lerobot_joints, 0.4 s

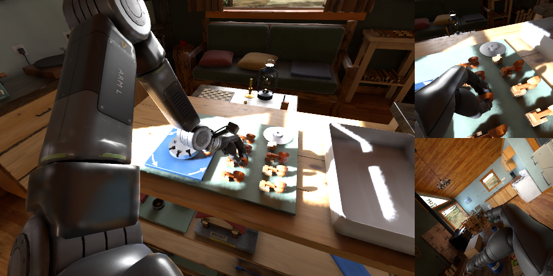R joints 30 132 24 130 -118 77 -21, 363 -354 600, 100 3 -9, 5 -97 23, 96, tips 15 -12 123, 21 106 124, 4 106 125, -13 107 122, -28 104 102. L joints -37 140 -14 120 145 29 32, 455 351 48, 25 -47 -85, -88 -47 0, 10, tips 15 -32 125, 24 -57 126, 6 -59 125, -10 -40 66, -21 -39 59. Torso joints 273. Base. Head 49 38. Camera 75 65 533, 49 59 -64, 75 -66 -4
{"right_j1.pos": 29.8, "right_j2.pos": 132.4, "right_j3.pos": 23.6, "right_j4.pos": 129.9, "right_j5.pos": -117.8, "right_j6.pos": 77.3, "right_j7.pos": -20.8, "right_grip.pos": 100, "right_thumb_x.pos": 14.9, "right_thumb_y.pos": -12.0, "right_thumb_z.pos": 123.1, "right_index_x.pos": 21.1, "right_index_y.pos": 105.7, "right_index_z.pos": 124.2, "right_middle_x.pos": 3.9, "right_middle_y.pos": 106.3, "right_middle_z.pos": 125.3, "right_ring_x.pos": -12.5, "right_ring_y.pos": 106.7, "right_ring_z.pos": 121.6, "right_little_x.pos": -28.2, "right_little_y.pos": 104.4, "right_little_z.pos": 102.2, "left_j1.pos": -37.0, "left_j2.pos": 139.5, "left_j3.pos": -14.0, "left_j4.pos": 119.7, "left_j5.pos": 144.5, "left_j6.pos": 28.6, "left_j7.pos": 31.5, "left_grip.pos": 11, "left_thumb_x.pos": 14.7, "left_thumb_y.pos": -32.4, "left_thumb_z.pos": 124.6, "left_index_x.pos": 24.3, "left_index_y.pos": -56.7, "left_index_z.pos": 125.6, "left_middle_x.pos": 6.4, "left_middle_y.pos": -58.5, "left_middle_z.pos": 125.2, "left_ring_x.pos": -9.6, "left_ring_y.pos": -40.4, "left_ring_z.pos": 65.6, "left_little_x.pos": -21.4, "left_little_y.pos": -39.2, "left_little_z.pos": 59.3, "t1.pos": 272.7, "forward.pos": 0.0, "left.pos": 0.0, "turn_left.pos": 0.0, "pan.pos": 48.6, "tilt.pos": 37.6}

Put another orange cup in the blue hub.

{"right_j1.pos": 29.8, "right_j2.pos": 132.3, "right_j3.pos": 23.6, "right_j4.pos": 129.9, "right_j5.pos": -117.8, "right_j6.pos": 77.3, "right_j7.pos": -20.8, "right_grip.pos": 100, "right_thumb_x.pos": 14.9, "right_thumb_y.pos": -12.0, "right_thumb_z.pos": 123.1, "right_index_x.pos": 21.1, "right_index_y.pos": 105.6, "right_index_z.pos": 124.3, "right_middle_x.pos": 3.9, "right_middle_y.pos": 106.3, "right_middle_z.pos": 125.3, "right_ring_x.pos": -12.6, "right_ring_y.pos": 106.7, "right_ring_z.pos": 121.6, "right_little_x.pos": -28.2, "right_little_y.pos": 104.3, "right_little_z.pos": 102.2, "left_j1.pos": -36.8, "left_j2.pos": 139.7, "left_j3.pos": -14.1, "left_j4.pos": 119.8, "left_j5.pos": 144.7, "left_j6.pos": 28.4, "left_j7.pos": 31.6, "left_grip.pos": 0, "left_thumb_x.pos": 17.7, "left_thumb_y.pos": -53.4, "left_thumb_z.pos": 117.6, "left_index_x.pos": 22.2, "left_index_y.pos": -46.8, "left_index_z.pos": 121.7, "left_middle_x.pos": 5.4, "left_middle_y.pos": -49.5, "left_middle_z.pos": 121.2, "left_ring_x.pos": -9.6, "left_ring_y.pos": -40.4, "left_ring_z.pos": 60.4, "left_little_x.pos": -20.4, "left_little_y.pos": -40.2, "left_little_z.pos": 55.1, "t1.pos": 272.7, "forward.pos": 0.0, "left.pos": 0.0, "turn_left.pos": 0.0, "pan.pos": 48.5, "tilt.pos": 37.6}
